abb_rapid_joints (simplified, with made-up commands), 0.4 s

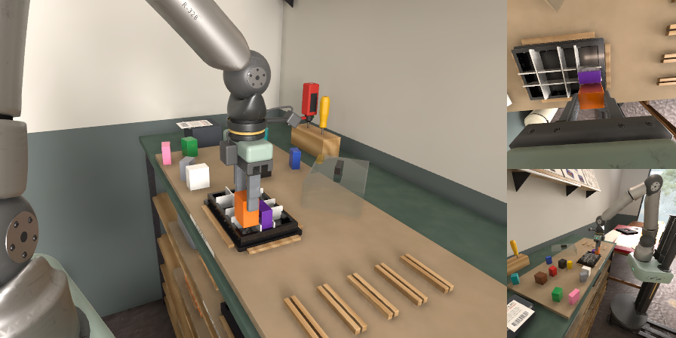R joints -47 19 -51 126 21 44 2, 428 10 106, 0 0 -100, -34 -94 0, 43. Torso joints 510. Base. Camera 37 -386 401, 66 64 -39, 70 -71 1
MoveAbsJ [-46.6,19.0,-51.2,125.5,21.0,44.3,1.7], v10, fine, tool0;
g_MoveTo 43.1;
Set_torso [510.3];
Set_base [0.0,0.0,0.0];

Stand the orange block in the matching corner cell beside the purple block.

MoveAbsJ [-43.8,21.8,-48.3,126.4,24.5,41.3,-1.3], v60, fine, tool0;
g_MoveTo 33.1;
Set_base [-0.2,0.1,0.0];
